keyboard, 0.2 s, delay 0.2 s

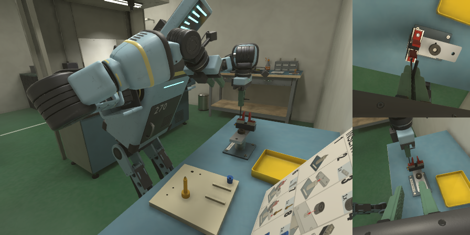R 134 108 621, 55 61 57, 75 -7 -65, 28. L 284 233 790, 1 100 1, -58 2 -82, 3. Base. Camera 434, -1 34 94, 100 4 0

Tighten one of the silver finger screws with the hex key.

L> e15 x3
